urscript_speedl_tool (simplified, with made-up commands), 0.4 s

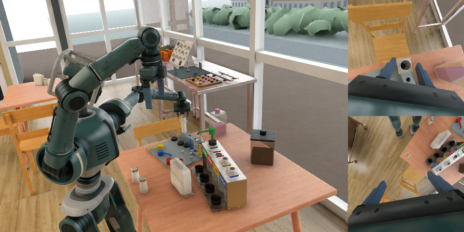R -91 337 976, 0 100 0, 30 0 95, 110. L -5 809 1949, 2 83 55, 100 0 -4, 54. Base. Camera 1804, -3 38 92, 100 8 0

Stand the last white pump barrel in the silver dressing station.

right: speedl(in_tool([0.000, 0.000, 0.000, 0.00, 0.00, 0.00]), a=5)
right: rq_move(0)
left: speedl(in_tool([-0.028, 0.001, 0.041, 0.01, 0.00, -0.01]), a=5)
left: rq_move(161)
set_base([0.000, 0.000, 0.000])
